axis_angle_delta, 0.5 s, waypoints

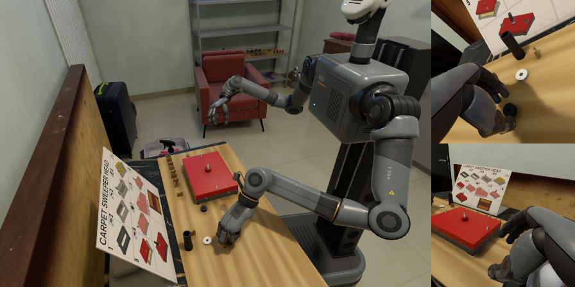R 481 -308 145, 0 59 -81, 90 36 26, 50, tips 17 14 124, 27 80 125, 6 80 125, -13 40 67. L 535 271 41, -1 1 -100, -82 -57 0, 34, tips 17 -22 124, 26 -72 125, 6 -72 124, -13 -40 67. Base. Camera 633 766 748, -10 -82 -56, -99 13 -3

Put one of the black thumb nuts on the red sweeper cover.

right position: 0.0 0.0 0.0; gripper: 5.0; thumb: 0.0 0.0 0.0; index: 0.0 0.0 0.0; ring: 0.0 0.0 0.0
left position: 0.0 0.0 -1.6; rotation: -0.49 -0.85 0.22 0.1; gripper: 2.2; thumb: 0.0 -0.7 0.0; index: -0.1 0.7 0.0; middle: 0.0 0.6 0.0; ring: 0.0 0.0 -0.1
